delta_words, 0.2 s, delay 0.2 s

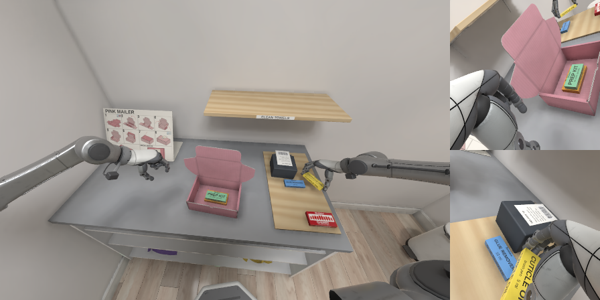R 429 597 437, -15 98 -9, -49 0 87, 95, tips 9 -6 134, 25 105 136, 7 104 135, -11 104 131. L -271 490 389, 6 100 5, -77 8 -63, 30, tips 13 -19 134, 16 -83 135, 6 -47 80, -11 -43 71. Base. Head -7 42. Camera 682, 0 68 74, 100 0 0

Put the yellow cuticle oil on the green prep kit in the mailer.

R left 70 up 17 near 45 ccw 18 tipleft 1 close 14t498514502i500493501m500494500r500496500 L right 0 tipaway 0 close 1t500500500i500500500m500500500r500500501 B500500500 E501500
